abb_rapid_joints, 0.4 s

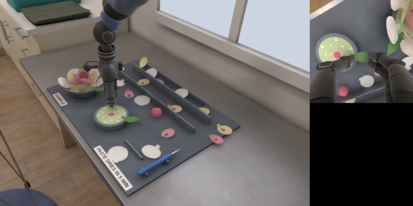R joints 75 60 -122 122 -52 -29 103, 467 -345 60, 2 2 -100, 76 65 3, 36, tips 0 -29 176, 15 28 178, -15 30 177. Torso joints 923. Base. Camera -132 -900 634, 69 41 -60, 53 -85 3
MoveAbsJ [75.5,59.6,-121.9,121.8,-51.7,-28.9,103.0], vmax, fine, tool0;
g_MoveTo 35.6;
Set_thumb [0.0,-29.0,176.2];
Set_index [15.2,28.4,177.8];
Set_middle [-15.2,29.7,177.3];
Set_torso [922.6];
Set_base [0.0,0.0,0.0];

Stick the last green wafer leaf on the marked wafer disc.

MoveAbsJ [75.2,59.6,-121.9,121.5,-51.3,-29.0,102.7], vmax, fine, tool0;
g_MoveTo 32.3;
Set_thumb [0.0,-27.0,175.7];
Set_index [15.2,26.8,177.4];
Set_middle [-15.2,28.9,177.2];
